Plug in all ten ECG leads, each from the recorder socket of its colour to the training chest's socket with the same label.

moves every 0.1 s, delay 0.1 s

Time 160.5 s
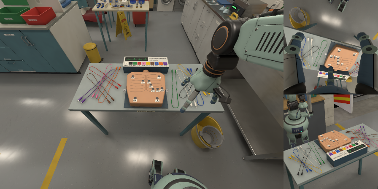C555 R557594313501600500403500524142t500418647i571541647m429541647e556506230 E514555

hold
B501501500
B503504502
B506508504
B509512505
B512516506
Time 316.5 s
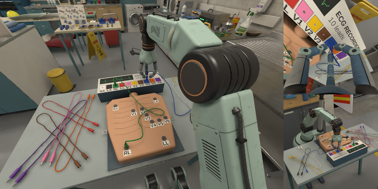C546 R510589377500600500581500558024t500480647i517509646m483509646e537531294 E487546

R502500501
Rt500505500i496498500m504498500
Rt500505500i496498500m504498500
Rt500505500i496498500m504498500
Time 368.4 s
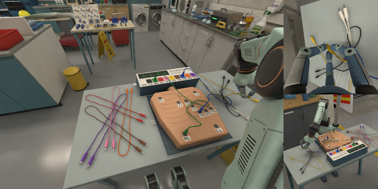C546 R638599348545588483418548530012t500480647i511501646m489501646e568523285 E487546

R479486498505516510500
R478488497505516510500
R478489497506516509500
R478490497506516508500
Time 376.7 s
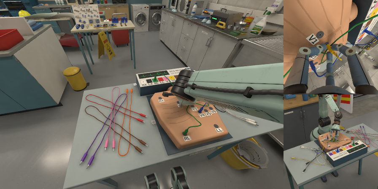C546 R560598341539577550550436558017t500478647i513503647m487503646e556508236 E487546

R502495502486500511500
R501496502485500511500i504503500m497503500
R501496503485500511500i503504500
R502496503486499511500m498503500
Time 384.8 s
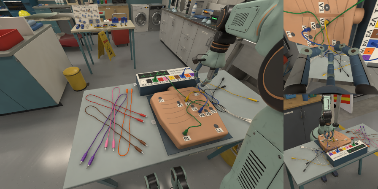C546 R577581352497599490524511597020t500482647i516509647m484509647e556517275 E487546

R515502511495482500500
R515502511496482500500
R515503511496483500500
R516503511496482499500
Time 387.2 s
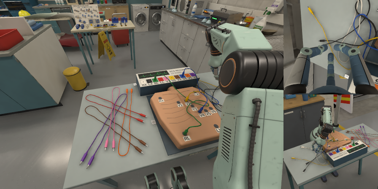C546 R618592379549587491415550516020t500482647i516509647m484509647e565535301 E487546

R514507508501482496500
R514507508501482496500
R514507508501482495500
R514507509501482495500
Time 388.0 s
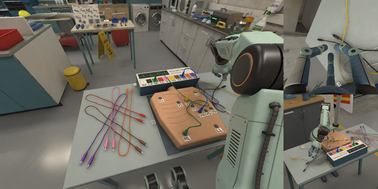C546 R630598387558579522426561472020t500482647i516509647m484509647e565530294 E487546

R514511507503482496500
R514511507503482496500
R512511506503483497500
R510511505503485497500
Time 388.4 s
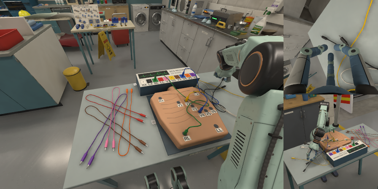C546 R636603391554575539440567456020t500482647i516509647m484509647e568528292 E487546

R507511503503488498500
R504511502502492499500
R503510501501495499500
R502508501
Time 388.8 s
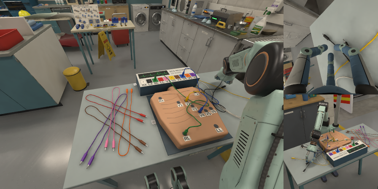C546 R639607393548571551451570448020t500482647i516509647m484509647e570528292 E487546

R501505500
R500502500
hold
hold
hold
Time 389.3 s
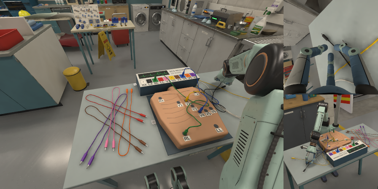C546 R640610394547571552452570447020t500482647i516509647m484509647e571529292 E487546

hold
R505501506
R511502513500499500500
R517504519
R519507522501498500500
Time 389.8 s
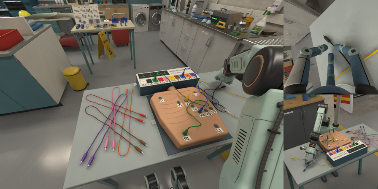C546 R643610397547571552453570447020t500482647i516509647m484509647e573531294 E487546

R517510520
R514512515
R509512509500499499500
R504511505
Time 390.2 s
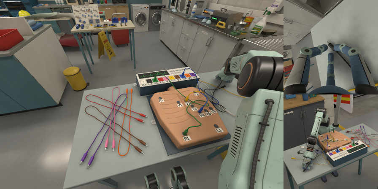C546 R650615405546571553454571446020t500482647i516509647m484509647e579539301 E487546

R501505502
Ri500501500
hold
Ri500502500
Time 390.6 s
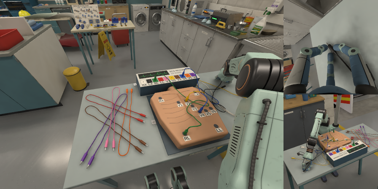C546 R650616406546570554455571446019t500482647i515507646m485508646e580541303 E487546

Ri496499501m503499501
Ri490496497m509496497
hold
Ri495499498m506499498
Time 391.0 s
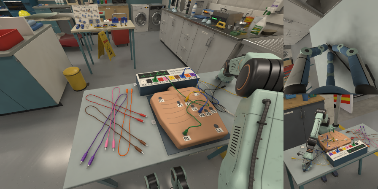C546 R650617406546571554455571446013t500482647i512505646m488505646e580541303 E487546

Ri496501498m505501498
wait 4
R500501500
hold
hold
R500496500
R500492500
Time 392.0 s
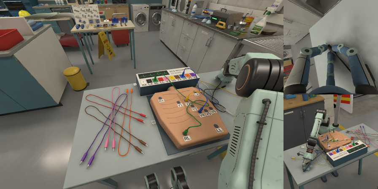C546 R650617406546571554454571446013t500482647i512505646m489506645e580541303 E487546

R500492500
hold
hold
hold
Ri483492492m517491491
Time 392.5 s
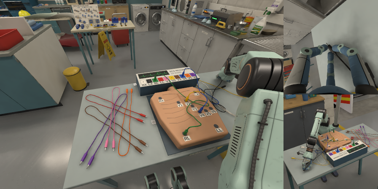C546 R650614406546571554454571446014t500482647i512506646m489506645e580541302 E487546

Ri482491491m518490491
Rm517492491
Ri484498493m516497493
Ri484500493m516500493
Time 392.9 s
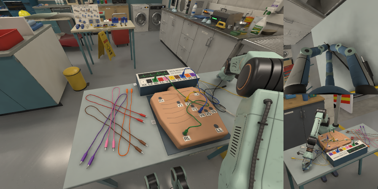C546 R650614406546571554455571446010t500482647i511500645m490500645e580541302 E487546

hold
hold
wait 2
R498495498
R494490495499501501500
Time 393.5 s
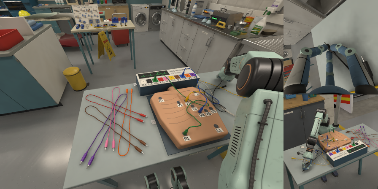C546 R650614406546571554455571446010t500482647i511501646m490501645e580541302 E487546

R490487492497503504500
R488487490493505506500
R486486488490507509500
R484485487490508511500
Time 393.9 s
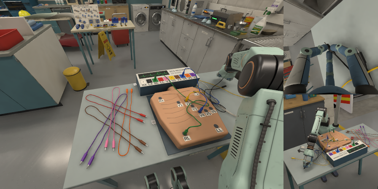C546 R647610403545575548449566445010t500482647i511501646m490501645e577538300 E487546

R483485485490508511500
R483486485489508512500
R482487485489508513500
R482488485490508513500
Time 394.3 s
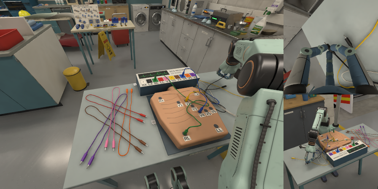C546 R639604396536588531433547443010t500482647i511501646m490501645e577537300 E487546

R482488484491508513500
R482489484491509513500
R483489484491509514500
R483489484491508514500
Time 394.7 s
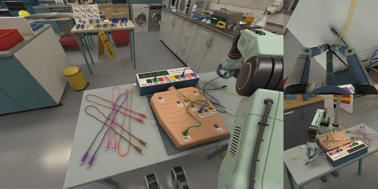C546 R631599388521597514419525448010t500482647i511501646m490501645e578540302 E487546

R483489484492508514500
R482490484493508515500
R483491483493508515500
R483491483493508515500
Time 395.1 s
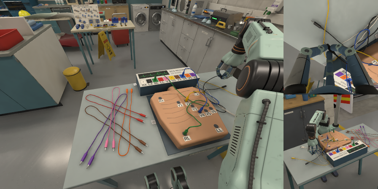C546 R622594381501600502410502457010t500482647i511501646m490501645e582543303 E487546

R483491483494509515500
R482491483495509516500
R482491482495509516500
R483492482496508516500
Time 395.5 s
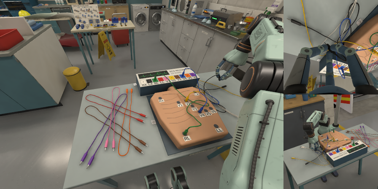C546 R614590373479598494407478470010t500482647i511501646m490501645e585543302 E487546

R483493483496508516500
R482493482497509516500
R482493482497509516500
R482493482498508516500
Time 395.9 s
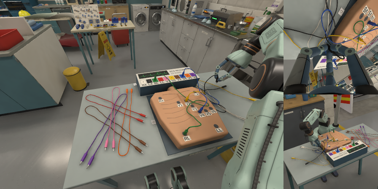C546 R605586365456589494412455483010t500482647i511501646m490501645e585538297 E487546

R481495482499508516500
R482496481499508515500
R483498482499508514500
R486500485499506512500
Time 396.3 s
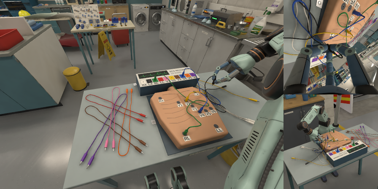C546 R597583357436577499424436495010t500482647i511501646m490501645e583531291 E487546

R488503489500504509500
R491505492500503505500
R495505495
R498504498
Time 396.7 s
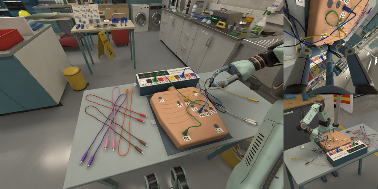C546 R591584352426567504433426500010t500482647i511501646m490501645e580527286 E487546

R499503500
hold
hold
hold
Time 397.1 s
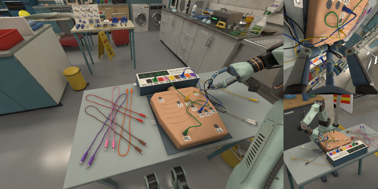C546 R590585352426567504433426501010t500482647i511501646m490501645e580527286 E487546

hold
R495501504
R489503508500500501500
R483507511
R482511512499500500500
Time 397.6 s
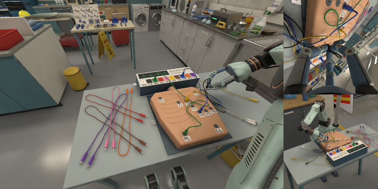C546 R588586353426567504433425501010t500482647i511501646m490501645e579527287 E487546

R486513510
R492514505
R497512502
R499507500
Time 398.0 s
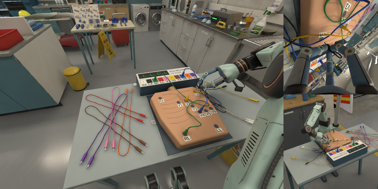C546 R582592357426567503433425501010t500482647i511501646m490501645e577528289 E487546

R499504500
hold
hold
hold
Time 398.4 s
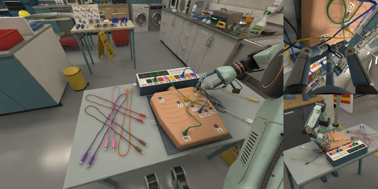C546 R582594357426567503433425501010t500482647i511501646m490501645e577528289 E487546

hold
R500501501499500499500
R500502501499500498500
R500503501499500498500
R499502501499500498500
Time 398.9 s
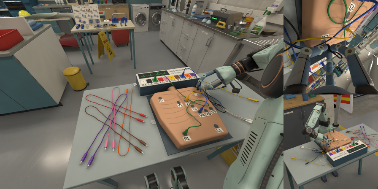C546 R582594358427568502432427502010t500482647i511501646m490501645e577528289 E487546

R498503501
R498502502
R498502502
R497502502
